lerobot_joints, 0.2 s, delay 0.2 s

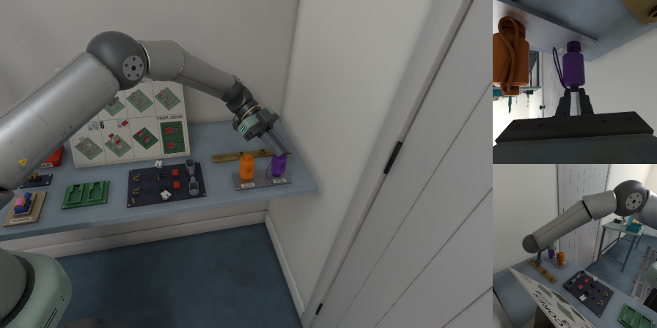R joints 29 63 -3 62 -61 77 -58, 503 -503 105, -51 -71 -48, 81 -58 -1, 15. Torso joints 353. Base. Camera -150 -444 617, 75 4 -66, 10 -99 5
{"j1.pos": 29.5, "j2.pos": 63.3, "j3.pos": -2.6, "j4.pos": 61.7, "j5.pos": -61.1, "j6.pos": 76.7, "j7.pos": -58.0, "grip.pos": 14, "t1.pos": 352.8, "forward.pos": 0.0, "left.pos": 0.0, "turn_left.pos": 0.0}

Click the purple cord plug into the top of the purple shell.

{"j1.pos": 29.5, "j2.pos": 63.4, "j3.pos": -2.7, "j4.pos": 61.6, "j5.pos": -61.1, "j6.pos": 76.7, "j7.pos": -57.9, "grip.pos": 28, "t1.pos": 352.7, "forward.pos": 0.0, "left.pos": 0.0, "turn_left.pos": 0.0}
